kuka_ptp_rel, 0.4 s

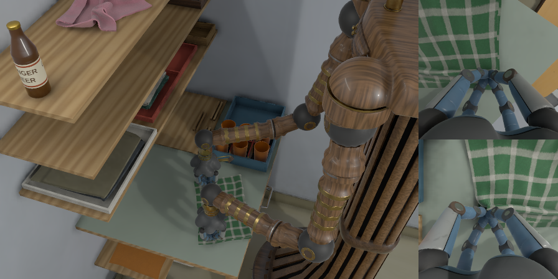R joints -14 8 -8 76 1 -84 -45, 562 -64 23, 0 0 -100, 41 91 0, 10, tips 0 -21 175, 7 -4 176, 1 9 178, -7 -3 175. L joints -74 -16 50 94 12 -84 -1, 466 191 23, 1 0 -100, -91 41 0, 0, tips 0 10 179, 10 0 179, 0 -10 178, -10 0 177. Torso joints 628. Base. Camera 206 1070 1594, 19 -65 -74, -96 -27 -2

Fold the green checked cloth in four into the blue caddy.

R: GRIP(46.6)
R: SET_thumb({thumb_x 0.0, thumb_y -19.1, thumb_z 7.9})
R: SET_index({index_x 38.9, index_y 0.0, index_z 14.3})
R: SET_middle({middle_x 0.8, middle_y 40.2, middle_z 14.3})
R: SET_ring({ring_x -38.9, ring_y -0.2, ring_z 13.5})
L: PTP_REL {A1 -0.01, A2 0.02, A3 -0.02, A4 -0.05, A5 -0.02, A6 0.04, A7 0.02}
L: GRIP(44.5)
L: SET_thumb({thumb_x 0.0, thumb_y 31.8, thumb_z 9.0})
L: SET_index({index_x 41.5, index_y -0.7, index_z 14.6})
L: SET_middle({middle_x -0.9, middle_y -40.9, middle_z 14.4})
L: SET_ring({ring_x -39.6, ring_y 0.3, ring_z 13.9})
